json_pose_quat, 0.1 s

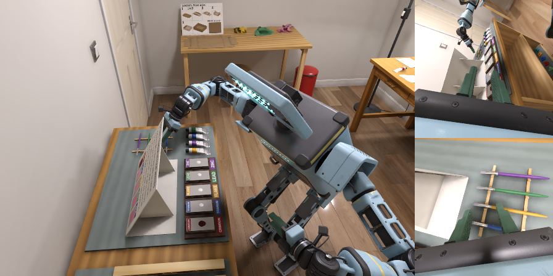R 482 -492 92, 64 -8 -77, -13 -99 1, 46. L 418 231 191, -13 -97 -21, -12 22 -97, 28. Base. Camera 888 563 972, -42 -65 -63, -83 55 -1
{"right": {"position": [0.482, -0.492, 0.092], "rotation": [0.024, 0.938, -0.058, 0.341], "gripper": 0.046}, "left": {"position": [0.418, 0.231, 0.191], "rotation": [0.090, 0.006, -0.777, 0.623], "gripper": 0.028}, "base": [0.000, 0.000, 0.000]}

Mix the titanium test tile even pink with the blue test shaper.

{"right": {"position": [0.481, -0.492, 0.093], "rotation": [0.023, 0.937, -0.058, 0.343]}, "left": {"position": [0.416, 0.231, 0.192]}, "base": [-0.001, 0.001, -0.002]}
